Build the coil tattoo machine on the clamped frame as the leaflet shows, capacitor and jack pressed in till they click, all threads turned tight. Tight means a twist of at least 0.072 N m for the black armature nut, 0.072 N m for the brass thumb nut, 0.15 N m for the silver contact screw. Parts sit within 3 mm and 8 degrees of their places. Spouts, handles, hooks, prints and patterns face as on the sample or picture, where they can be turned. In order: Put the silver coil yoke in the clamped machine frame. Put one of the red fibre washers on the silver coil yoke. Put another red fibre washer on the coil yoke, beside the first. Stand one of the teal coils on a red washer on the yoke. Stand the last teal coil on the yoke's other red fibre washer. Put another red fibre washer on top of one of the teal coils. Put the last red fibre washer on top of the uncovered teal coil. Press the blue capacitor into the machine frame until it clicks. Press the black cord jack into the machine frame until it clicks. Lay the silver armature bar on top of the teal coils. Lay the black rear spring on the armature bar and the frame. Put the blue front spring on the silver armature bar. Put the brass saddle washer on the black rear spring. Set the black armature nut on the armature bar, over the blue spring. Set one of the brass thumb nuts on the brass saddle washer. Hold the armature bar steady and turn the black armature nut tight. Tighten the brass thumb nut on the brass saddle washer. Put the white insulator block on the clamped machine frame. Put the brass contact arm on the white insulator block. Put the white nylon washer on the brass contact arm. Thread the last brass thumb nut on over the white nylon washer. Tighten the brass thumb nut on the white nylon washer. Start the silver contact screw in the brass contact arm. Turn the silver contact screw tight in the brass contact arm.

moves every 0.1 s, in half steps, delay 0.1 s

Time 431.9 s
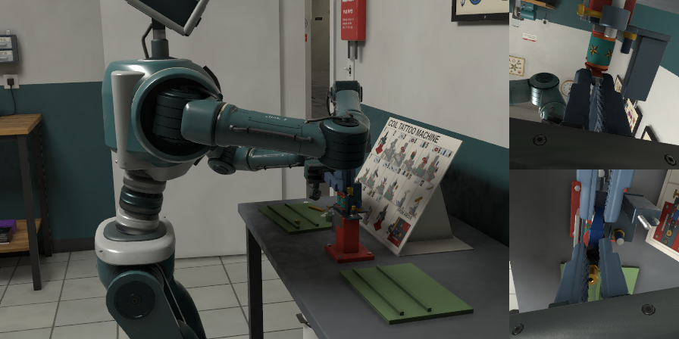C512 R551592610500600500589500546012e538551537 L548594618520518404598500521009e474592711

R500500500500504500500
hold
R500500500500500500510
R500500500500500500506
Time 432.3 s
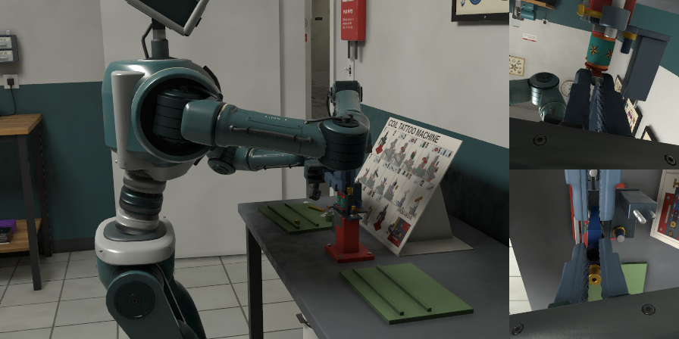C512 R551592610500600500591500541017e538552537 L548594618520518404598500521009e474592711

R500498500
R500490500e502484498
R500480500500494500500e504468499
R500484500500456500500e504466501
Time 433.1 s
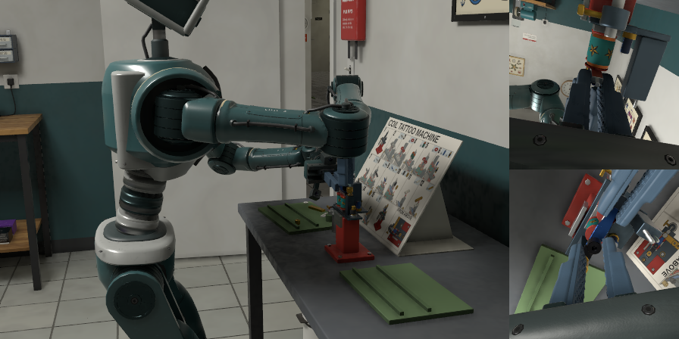C512 R551588610500600500541500591018e539546537 L548594618520518404598500521009e474592711

R500500500500388500500
R502500498500388500500
R502500498500386500500
R500500500500386500500
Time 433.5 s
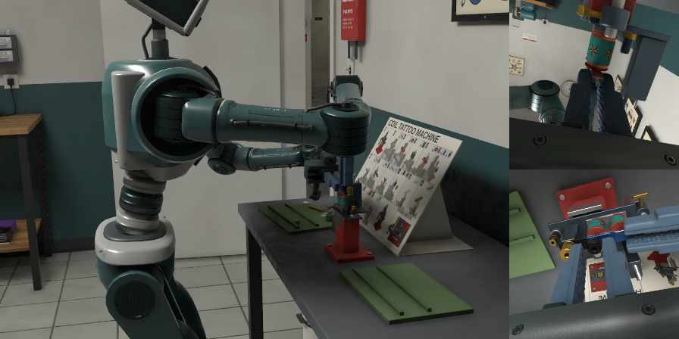C512 R551588610500600500471500596018e539545537 L548594618520518404598500521009e474592711

R500500500500386500500
R502500498500388500500
R502502498500386500500
R500504500500386502500
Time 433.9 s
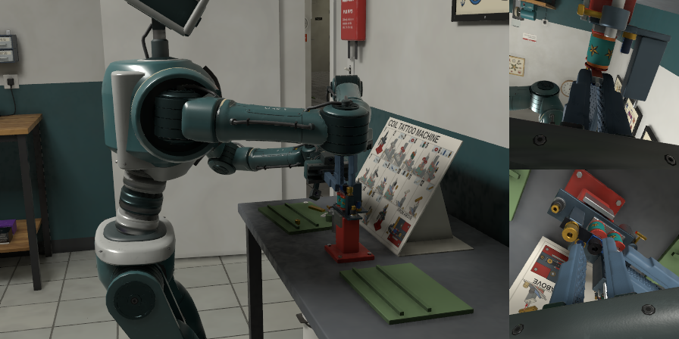C512 R551588610500600500410500544018e539545536 L548594618520518404598500521009e474592711

R500506502500386502500
R500502502500386500500
R500496500500386500500
R500494500500386500500
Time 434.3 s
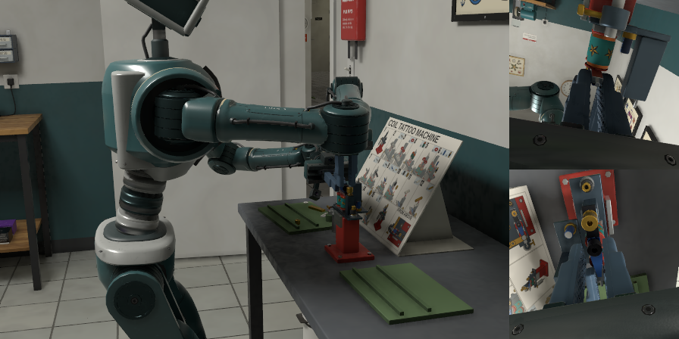C512 R551589610500600500407500463018e539544537 L548594618520518404598500521009e474592711

R500498500500388502500
R500500500500386502500
R500500500500386500500
R500500500502386500500
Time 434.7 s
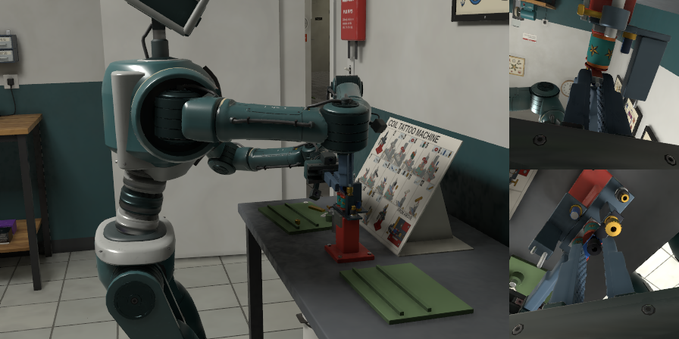C512 R551589610500600500474500403018e539544537 L548594618520518404598500521009e474592711

R502500498500388500500
R502500498500386500500
R500500500500388500500
R500500500500386502500
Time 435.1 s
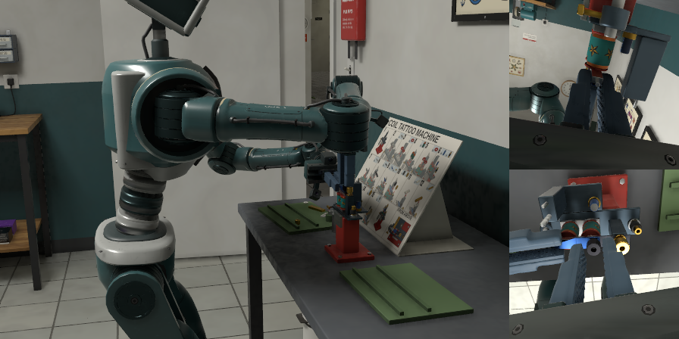C512 R551589610500600500544500410018e539543536 L548594618520518404598500521009e474592711

R502502498500394500500
R502510498500432500500
R498520500500474500500
R498516502
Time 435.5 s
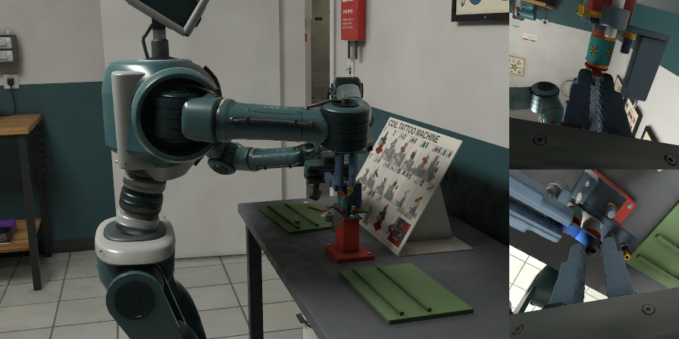C512 R551591610500600500588500452018e539544536 L548594618520518404598500521009e474592711

hold
hold
R500500500
R500500500500500500482
R502500500
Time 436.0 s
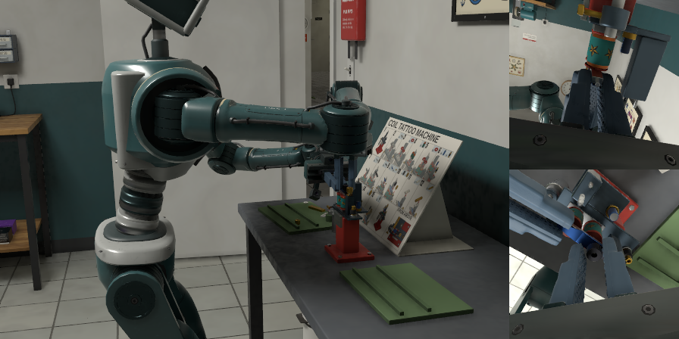C512 R551591610500600500588500452013e539545536 L548594618520518404598500521009e474592711

R502500500498508500500
R502500500498546500500
R502500500500588500500
R500500500500610500500
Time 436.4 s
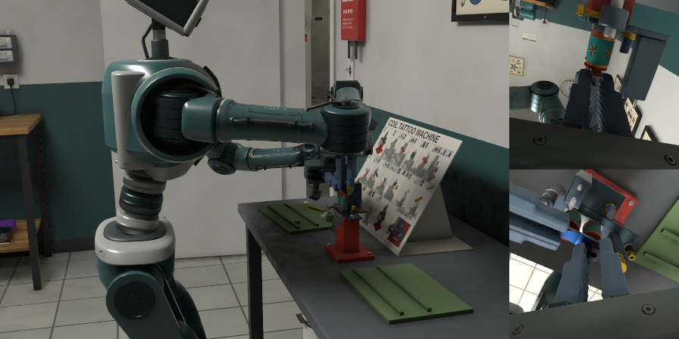C512 R551591610500600500575500434012e539545536 L549594618521518404598500521009e474592711

R500500500500612498500
R500500500498614498500
R500500500498614500500
R502500500500614500500
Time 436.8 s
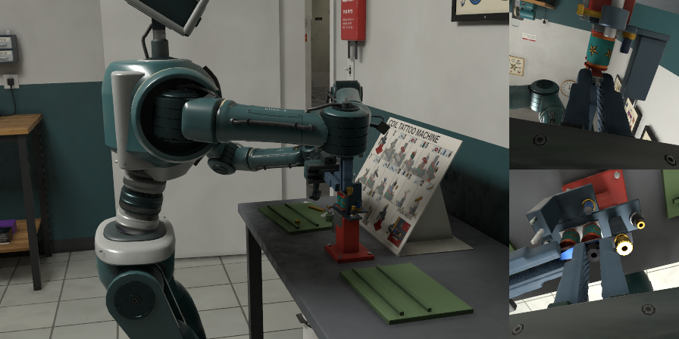C512 R551591610500600500493500400012e539546537 L548594618521518404598500521009e474592711

R502500500500614498500
R502500500500614498500
R500500500500612498500
R500500500500612498500
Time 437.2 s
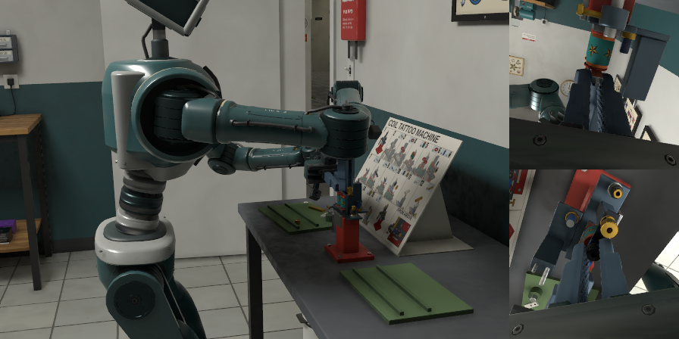C512 R551591610500600500428500430012e539546537 L549594618521518404598500521009e474592711

R500500500500612498500e500498500
R502500500498614500500
R502500500498614500500
R500500500500612498500
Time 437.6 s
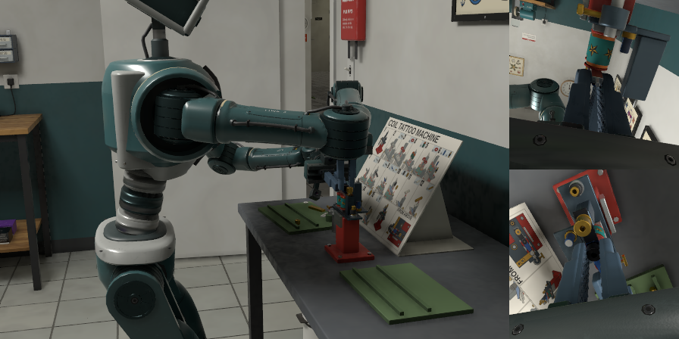C512 R551591610500600500400500505012e539547537 L548594618521518404598500521009e474592711

R500500500500612498500
R500500500500614498500
R502500500498614498500
R500500500498614500500
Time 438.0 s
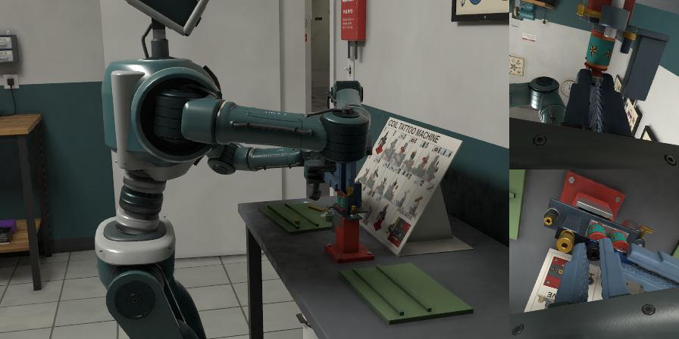C512 R551592610500600500444500583012e539548537 L548594618521518404598500521009e474592711

R500500500500614500500
R500500500500614498500
R500500500500608498500
R500500500500582500500
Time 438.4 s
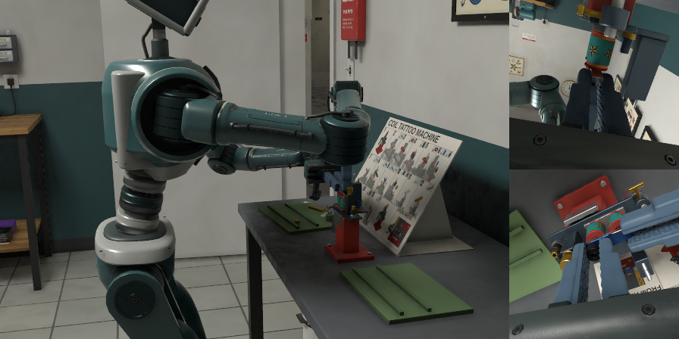C512 R551592610500600500512500599012e539549537 L548594618521518404598500521009e474592711

R502500500500556500500
R502500500500542500500
R500500500500538500500
R500500500498536500500e502494502
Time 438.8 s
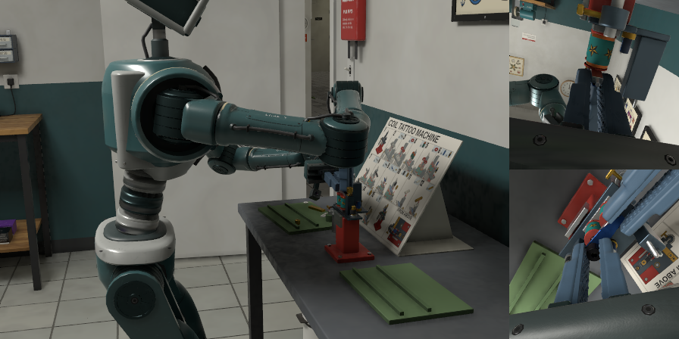C512 R551592610500600500551500586012e538550537 L548594618521518404598500521009e474592711

R500500500498542500500
R500500500500568498500
R502500500500586498500
R502500500500564500500
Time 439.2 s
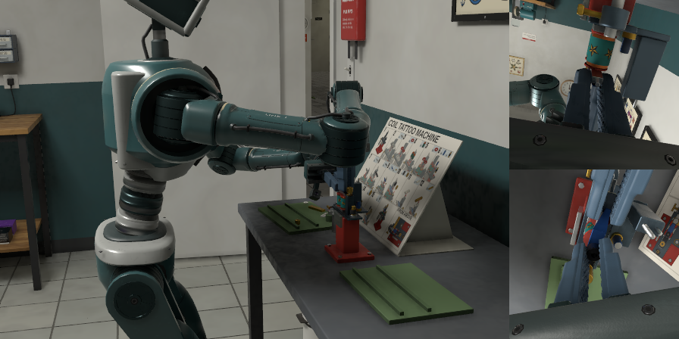C512 R551592610500600500581500558012e539550537 L548594618521518404598500521009e474592711

R502500500500526500500
R500500500
hold
R500500500500500500510
R500500500500500500506
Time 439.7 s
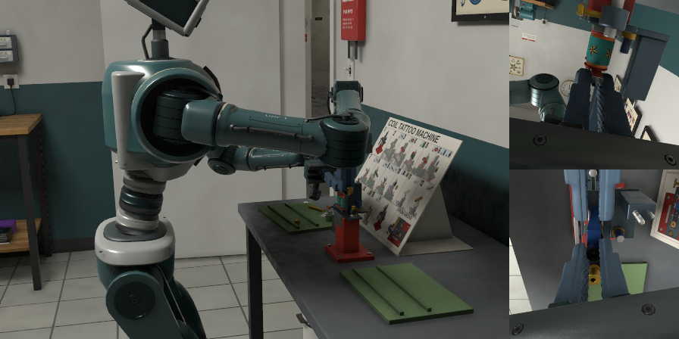C512 R551592610500600500591500541012e538551537 L548594618521518404598500521009e474592711

R500498500
R500490500e502484500
R500482500500492500500e503474496
R500484500500454500500e503470496
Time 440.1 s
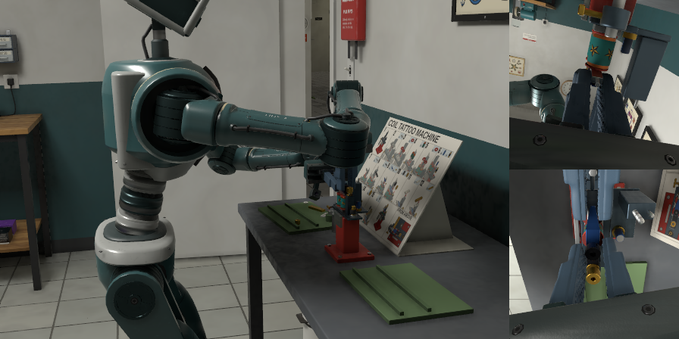C512 R551590610500600500591500542018e539548537 L548594618520518404598500521009e474592711

R500492500500412500500
R500498500500392500500
R500500500500388502500
R500500500500386502500
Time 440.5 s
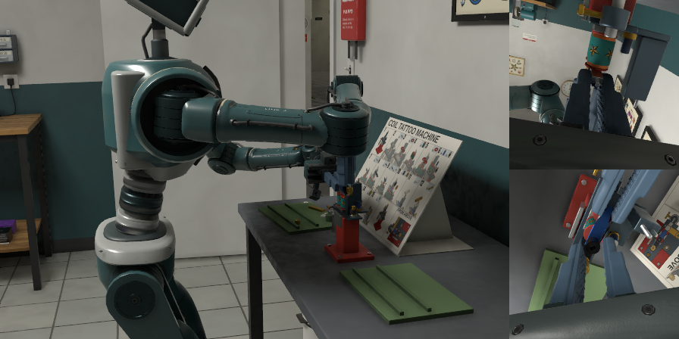C512 R551589610500600500559500581018e539545537 L548594618520518404598500521009e474592711

R500500500500388500500
R502500498500388500500
R500500500500386502500
R500500500500386502500
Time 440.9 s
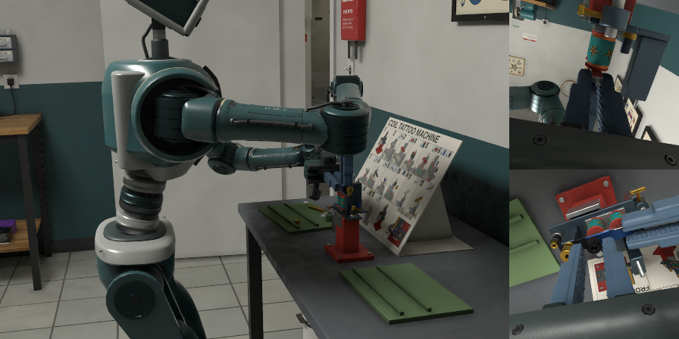C512 R551589610500600499470500595018e539545537 L548594618520518404598500521009e474592711

R500500500502388500500
R502500498502388500500
R502500498500386500500
R500504500500386500500
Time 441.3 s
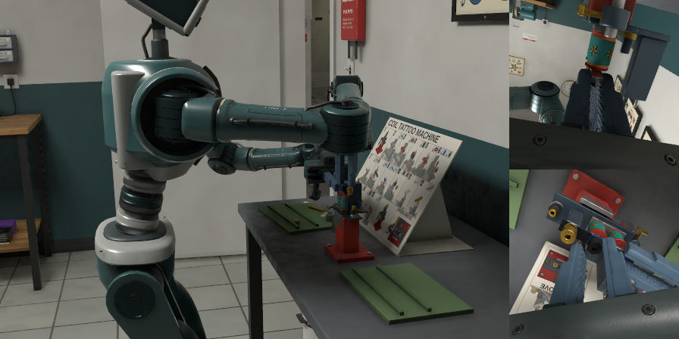C512 R551589610500600500410500543018e539544537 L548594618520518404598500521009e474592711

R500506502500386500500
R500502500500388502500
R500496500500386502500
R500496500500386502500
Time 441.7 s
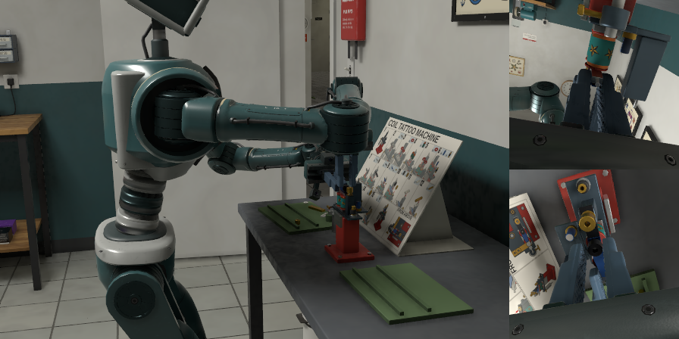C512 R551589610500600500404500473018e539544537 L548594618520518404598500521009e474592711

R500498500500386500500
R500500500500386500500
R500500500500388502500
R500500500500388502500
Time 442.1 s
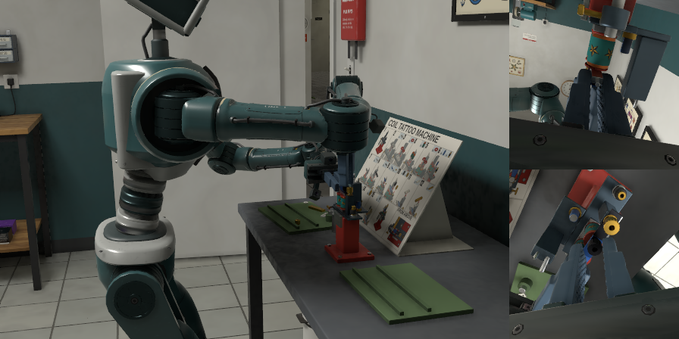C512 R551589610501600500455500411018e539543537 L548594618520518404598500521009e474592711

R502500498500388502500
R500500498500386502500
R500500500500386500500
R500500500502386500500
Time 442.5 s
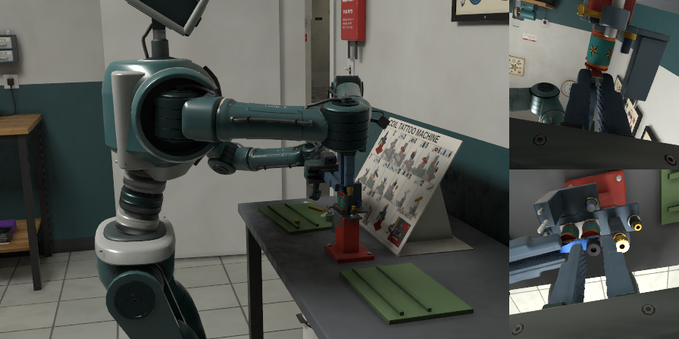C512 R551589610500600499544500410018e539543537 L548594618520518404598500521009e474592711

R502502500500394502500
R502510500500432502500
R500520500500474500500
hold
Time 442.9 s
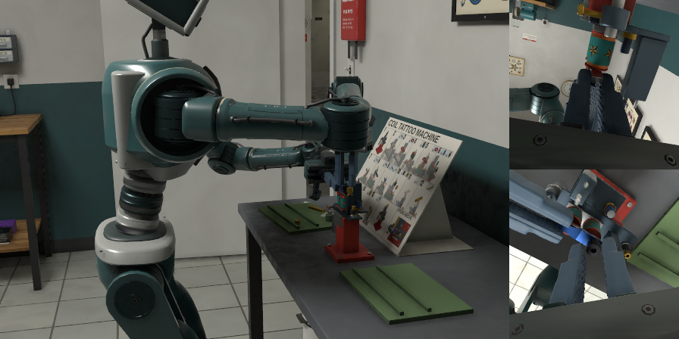C512 R551590610500600500588500452018e539544536 L548594618520518404598500521009e474592711

R500506500
hold
hold
R498500500500500500482
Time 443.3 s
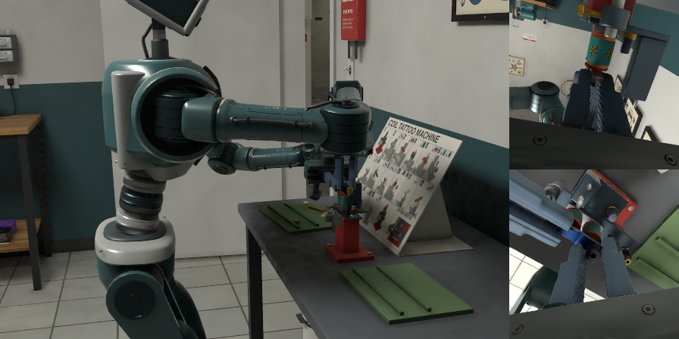C512 R551591610500600500588500452018e539544536 L548594618520518404598500521009e474592711

R498500500500508500500
R498500500500546500500
R500500500500586500500
R500500500500606500500
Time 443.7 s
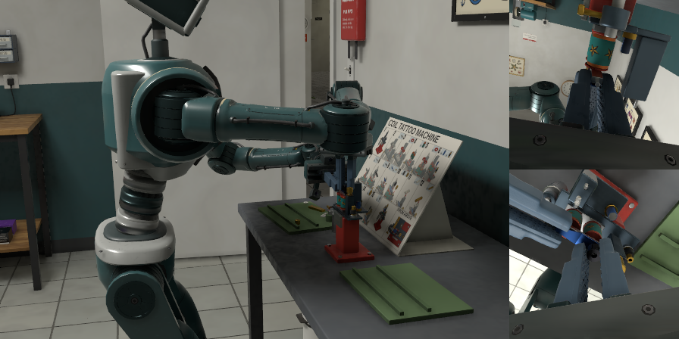C512 R551591610500600500581500441012e539544536 L548594618520518404598500521009e474592711

R500500500500612498500
R500500500500614498500
R500500500500612500500
R500500500500612500500
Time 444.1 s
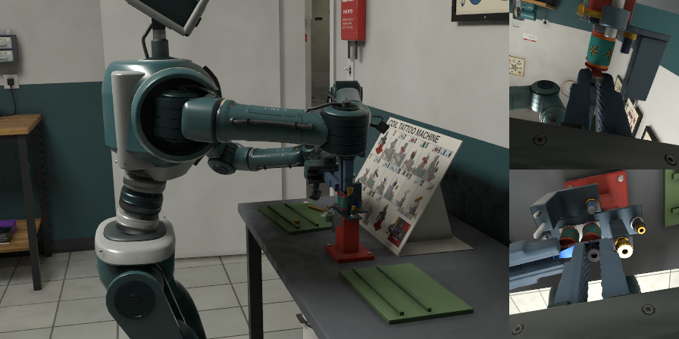C512 R551592610500600500504500400012e539546536 L548594618520518404598500521009e474592711

R500500500500612500500
R500500500500612498500
R500500500500612498500
R500500500500612500500
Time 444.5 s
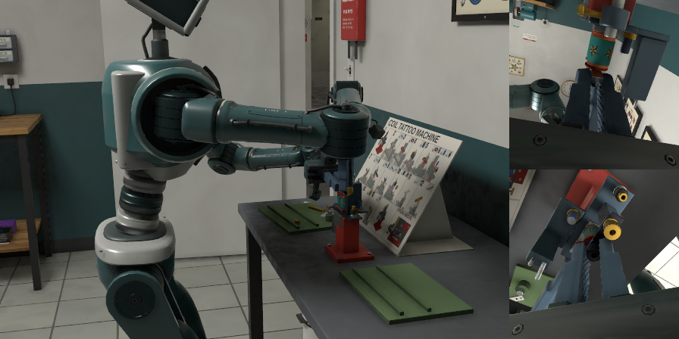C512 R551592610500600500438500421012e539546536 L548594618520518404598500521009e474592711

R500500500500612500500e500498500
R500500500500612498500
R500500500500610498500
R500500500500612500500
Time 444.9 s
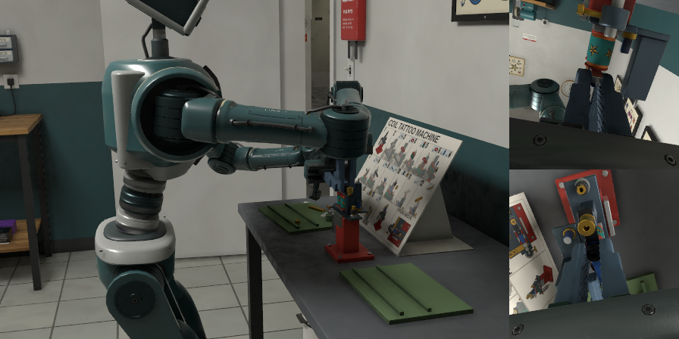C512 R551592610500600500400500491012e539546536 L548594618520518404598500521009e474592711

R500500500500612500500
R500500500500612500500
R500500500498612500500
R500500500498614500500
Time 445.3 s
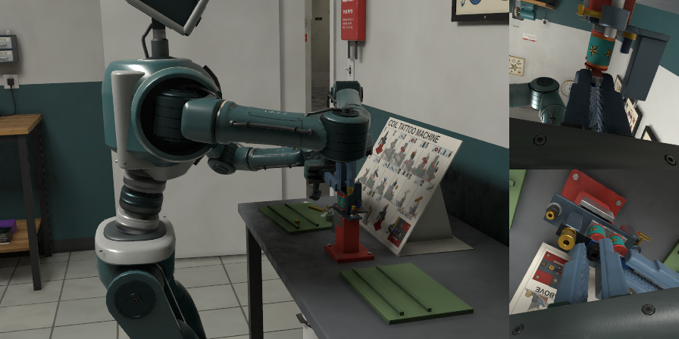C512 R551592610500600500425500566012e539548536 L548594618520518404598500521009e474592711

R500500500500614500500
R500500500500612498500
R502500500500606498500
R502500500500582500500
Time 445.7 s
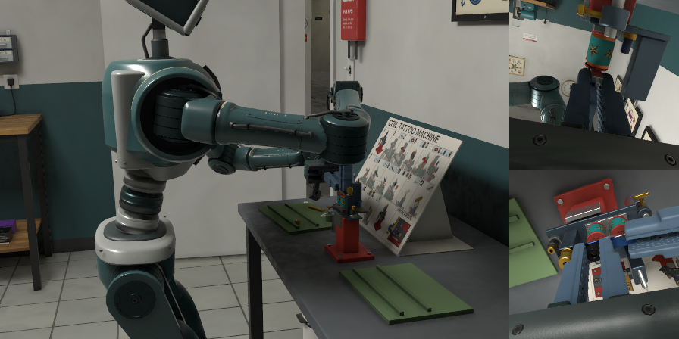C512 R551592610500600500496500600012e539549537 L548594618520518404598500520009e474592711

R500500500500558500500e500498498
R498500500500542500500
R500500500500538500500
R500500500500536500500
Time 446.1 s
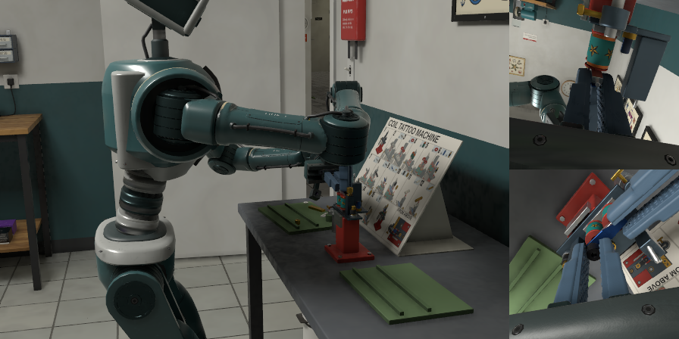C512 R551592610500600500546500589012e539549537 L548594618520518404598500521009e474592711

R500500500500534500500
R500500500500522500500
hold
hold
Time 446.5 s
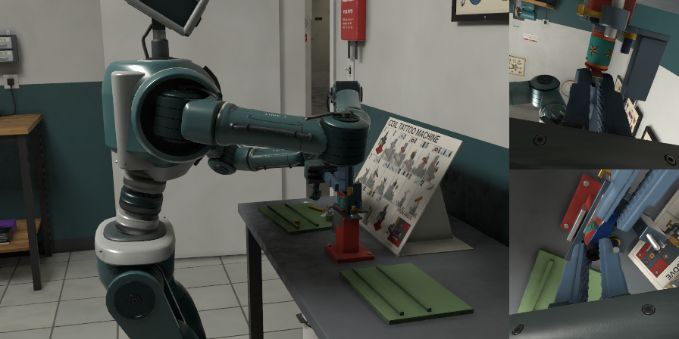C512 R551592610500600500562500579012e538550537 L548594618520518404598500520009e474592711

R500500500500502500510
R500500500500502500506
hold
R500494500
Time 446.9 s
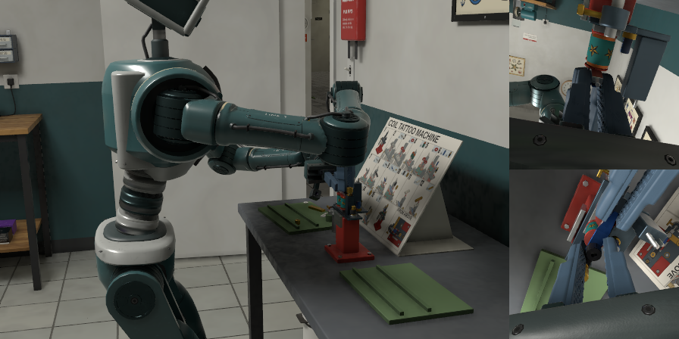C512 R551592610500600500562500578018e538550537 L548594618520518404598500521009e474592711

R500486500
R500482500
R500484500500492500500
R501490496498454500500
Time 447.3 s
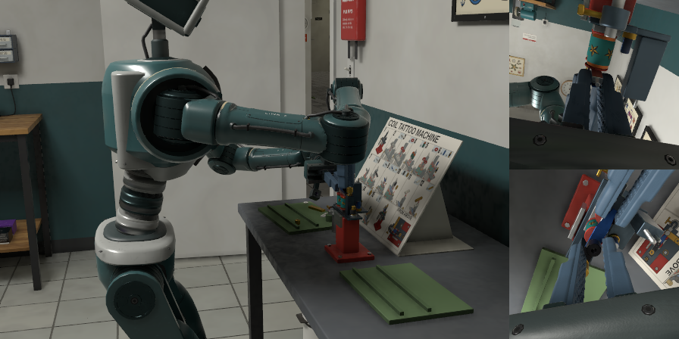C512 R551589610500600500562500578018e539549537 L548594618520518404598500521009e474592711

R503496490498414500500
R504500486500394500500
R504500486500390502500
R502500488500388502500
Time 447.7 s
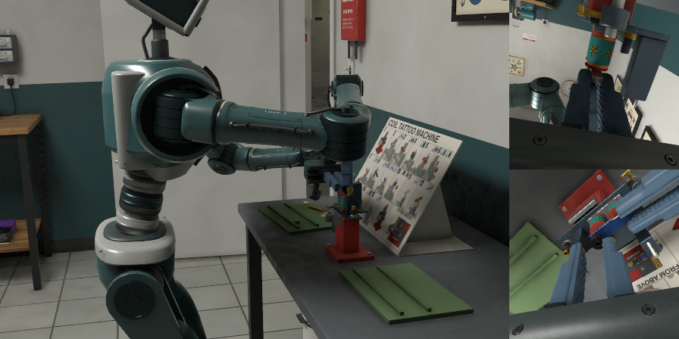C512 R551588608501600500506500600018e538547535 L548594618520518404598500521009e474592711

R502500488500388500500
R504500488500388500500
R504500488498388502500
R502500488498388502500
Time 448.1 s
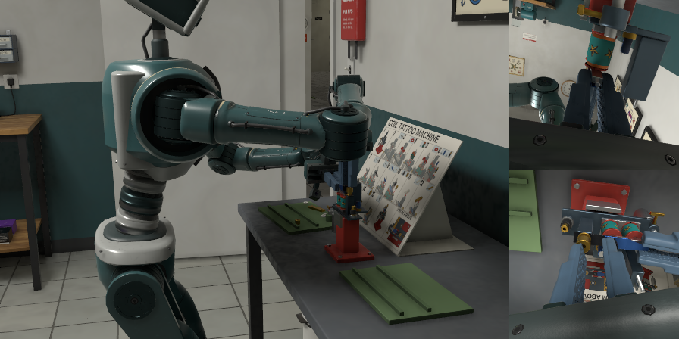C512 R552588605501600500439501579018e538546533 L548594618520518404598500521009e474592711

R502500488500388502500
R501500492502388502500
R502500498500388502500
R500500500500388500500
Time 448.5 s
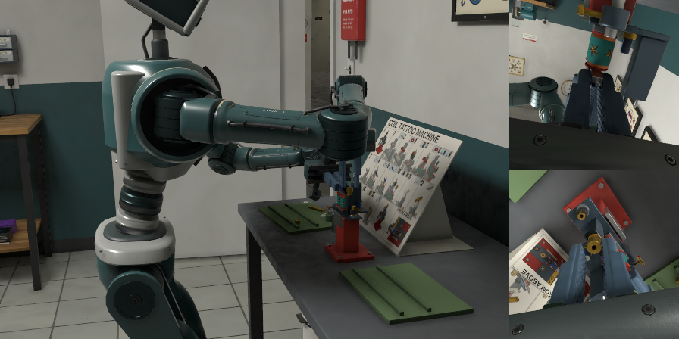C512 R552588603500600500401500510018e538546531 L548594618520518404598500521009e474592711

R500500502500388500500
R500500500500388502500
R500500500500388502500
R500500500500390502500
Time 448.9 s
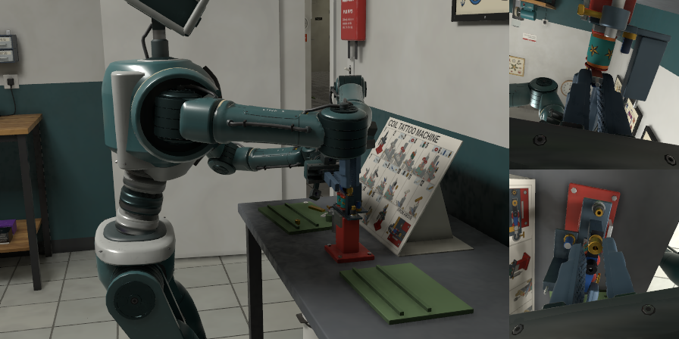C512 R552588603501600499424500435018e538545531 L548594618520518404598500521009e474592711

R500500500500388500500
R500500500500388502500
R500500500500388502500
R500500500500388502500
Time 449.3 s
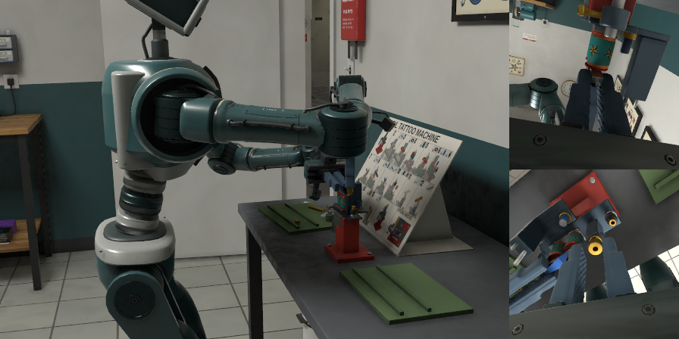C512 R552588603501600500495500400018e538545531 L548594618520518404598500521009e474592711

R500500500500388500500
R500500500500388500500
R500500500500396502500
R500500500500432502500
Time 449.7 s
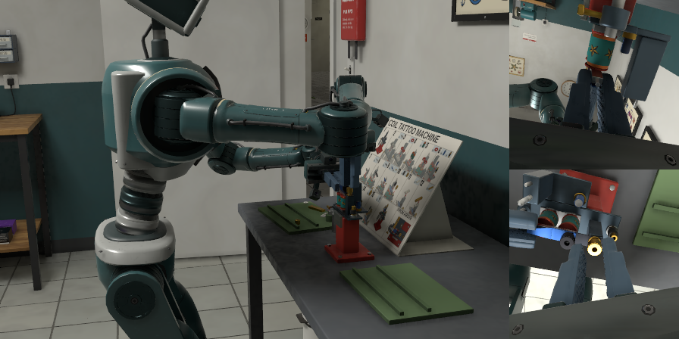C512 R552588603501600500575499434018e538544531 L548594618520518404598500521009e474592711

R500500500500472500500
hold
hold
R500512498500502500500
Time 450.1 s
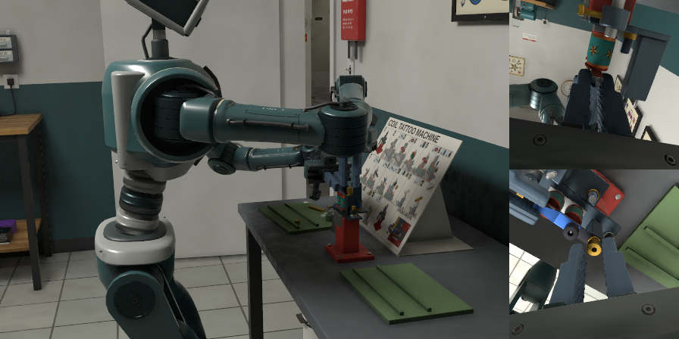C512 R552588603500600500588500452018e538544531 L548594618520518404598500521009e474592711

R498522498
R498518498500502500500
hold
hold
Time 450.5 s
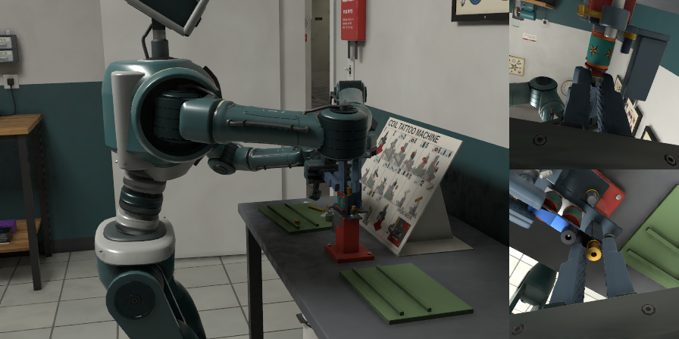C512 R552591603500600500587499451018e537546530 L548594618520518404598500521009e474592711

R500498500500500500482
R500498500500508502500
R500500500500546500500
R502500500500588500500
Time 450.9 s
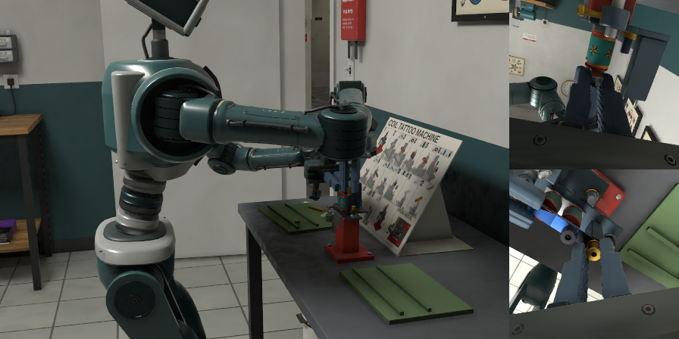C512 R552591603500600500584500446012e537546530 L548594618520518404598500521009e474592711

R502500500500610500500
R502500500500614498500
R502500500500614498500
R502500498500614498500
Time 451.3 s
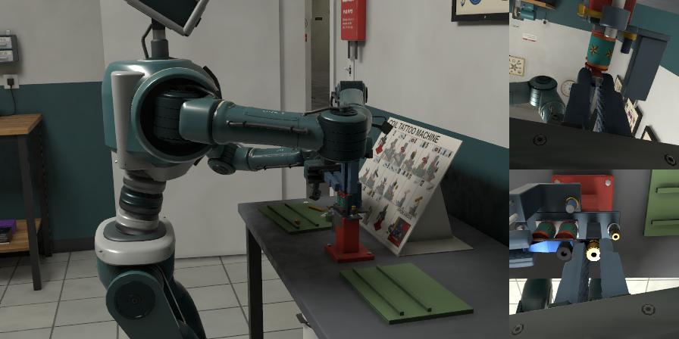C512 R552591603500600500532500405012e537547530 L548594618520518404598500521009e474592711

R502500498498616500500e500498500
R502500498498614500500
R502500498498614498500
R502500498498614498500
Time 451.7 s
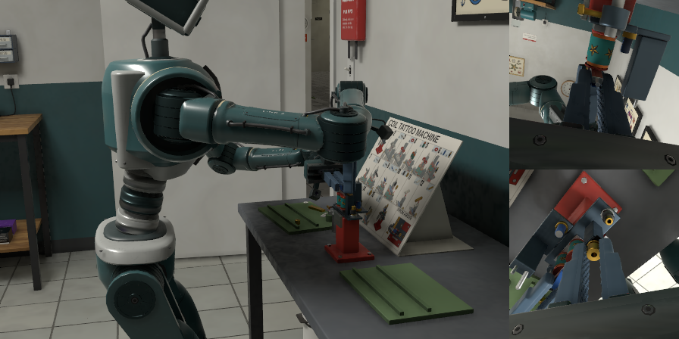C512 R552591603499600500451500413012e537547530 L548594618520518404598500521009e474592711

R502500498498614498500
R500500498498614500500
R500500498498614500500
R500500498498614500500
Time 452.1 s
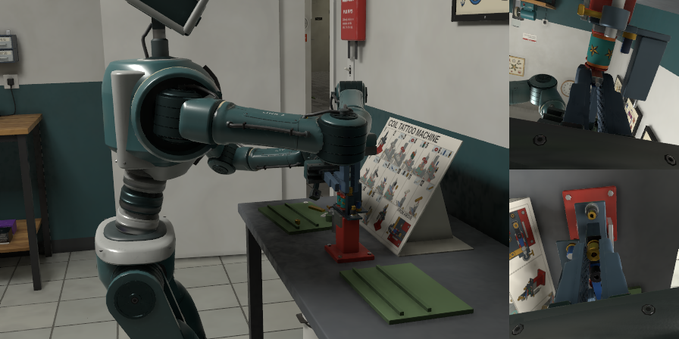C512 R552591603500600500403500476012e537548530 L548594618520518404598500521009e474592711

R500500498498614500500
R500500498498614500500
R500500498498614500500e500498498
R500500498498614500500
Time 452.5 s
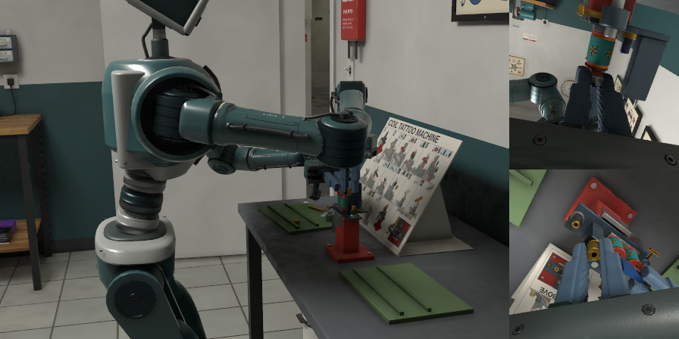C512 R552591603500600500423499564012e537549531 L548594618520518404598500521009e474592711

R500500498498614500500
R500500498498614498500
R500500498498614498500
R500500498498612500500
